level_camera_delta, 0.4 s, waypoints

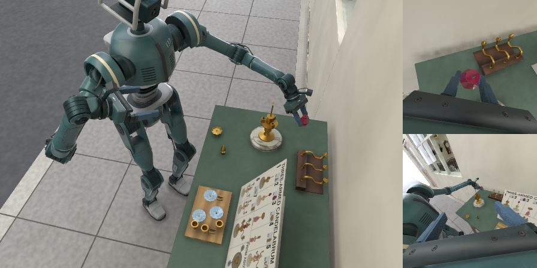R -185 688 731, 75 37 55, 56 7 -82, 110. L 461 1117 1038, 45 77 -45, -71 1 -70, 40. Base. Camera 1254, -1 76 65, 100 2 0

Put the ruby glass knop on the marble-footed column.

R500500500 L435371495500511501490 B500500500
